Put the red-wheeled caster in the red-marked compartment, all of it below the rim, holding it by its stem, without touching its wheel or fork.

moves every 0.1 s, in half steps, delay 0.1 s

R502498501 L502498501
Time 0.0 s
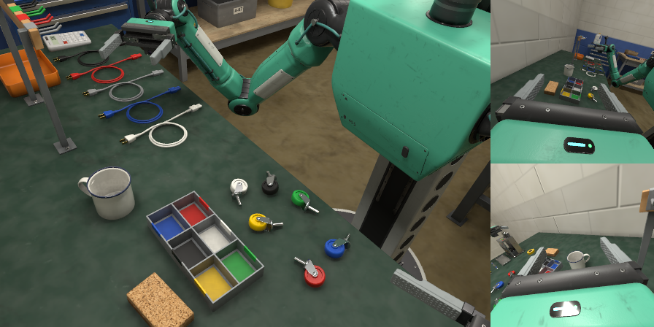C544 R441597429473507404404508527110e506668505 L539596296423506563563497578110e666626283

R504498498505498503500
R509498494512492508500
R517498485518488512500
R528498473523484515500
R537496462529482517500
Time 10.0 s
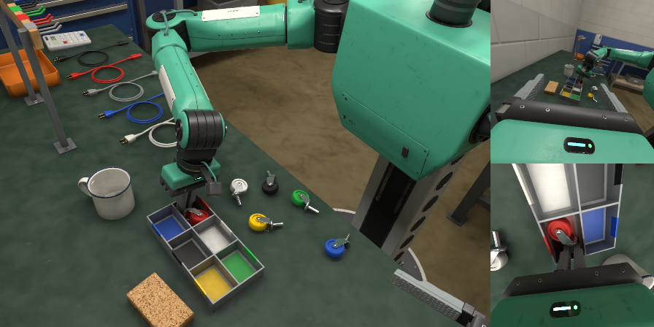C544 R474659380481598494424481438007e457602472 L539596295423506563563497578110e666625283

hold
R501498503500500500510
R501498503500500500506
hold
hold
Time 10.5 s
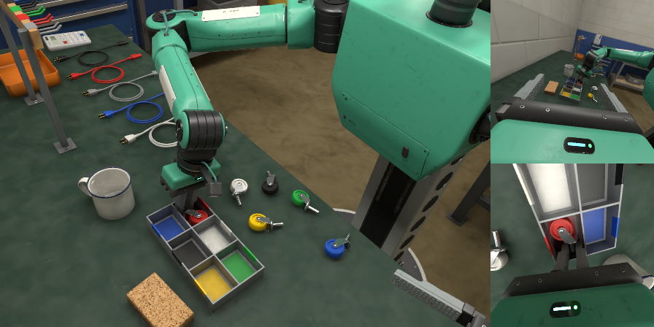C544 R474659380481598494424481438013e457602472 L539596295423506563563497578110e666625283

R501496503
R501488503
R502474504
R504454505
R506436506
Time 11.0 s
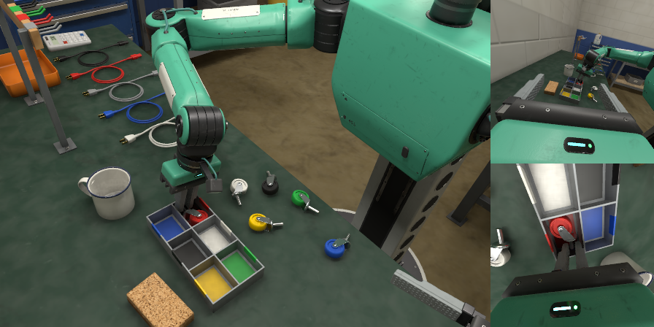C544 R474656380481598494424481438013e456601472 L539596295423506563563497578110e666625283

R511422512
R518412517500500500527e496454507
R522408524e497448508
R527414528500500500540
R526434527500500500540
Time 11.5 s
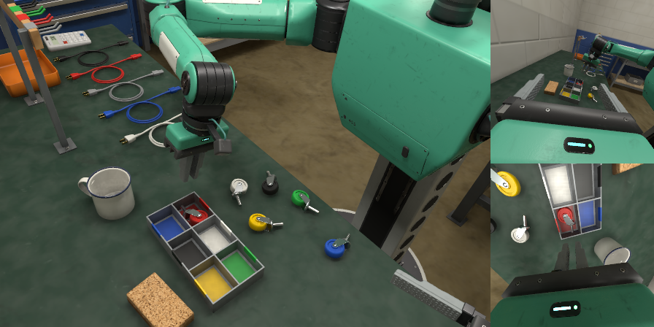C544 R478635384480598494424481438013e456591474 L539596295423506563563497578110e666625283

R521454523500500500540
R512478515500502500533
hold
R501498503
hold
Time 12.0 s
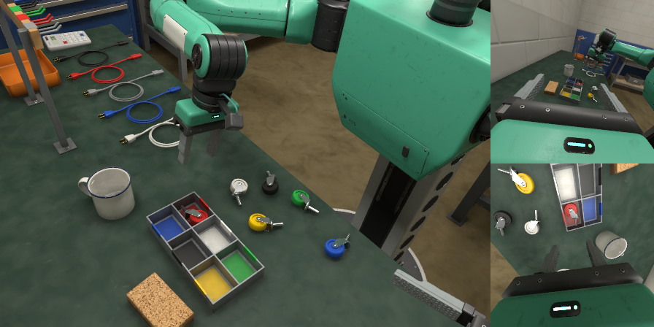C544 R481627387480598494424480438055e456586475 L539596295423506563563497578110e666625283

hold
hold
hold
hold
hold
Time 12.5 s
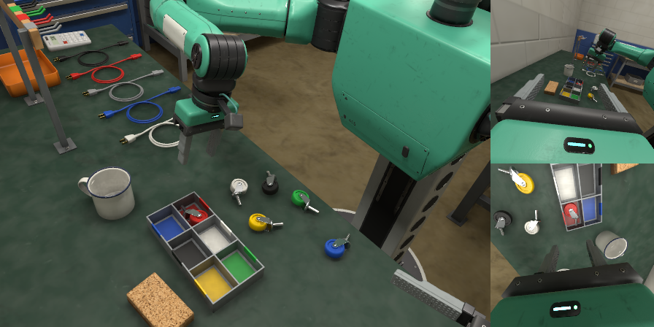C544 R481627387480598494424481438055e456586475 L539596295423506563563497578110e666625283

hold
hold
hold
hold
hold
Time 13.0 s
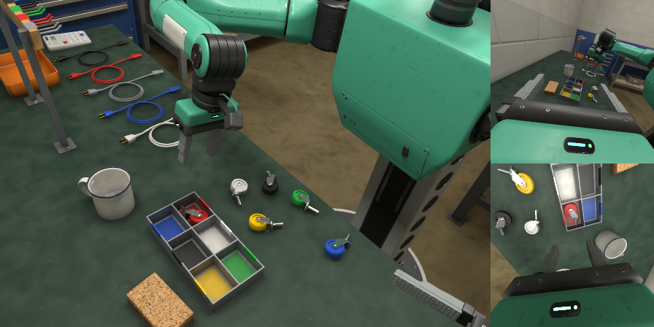C544 R481627387480598494424481438055e456586475 L539596295423506563563497578110e666625283

done
